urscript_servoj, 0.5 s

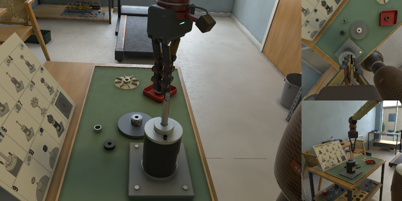R joints 14 11 28 88 0 53 45, 592 -136 255, 0 0 -100, -86 -52 0, 4. Torso joints 248. Base. Camera 790 340 568, -27 -77 -57, -95 29 6
servoj([0.2412, 0.1885, 0.4887, 1.5291, 0.0026, 0.9284, 0.7860])
rq_move(248)
set_torso([0.248])
set_base([0.000, 0.000, 0.0000])

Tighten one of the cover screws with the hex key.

servoj([0.2273, 0.1943, 0.4856, 1.5213, 0.0031, 0.9375, -0.3910])
rq_move(255)
set_base([0.000, 0.000, -0.0001])
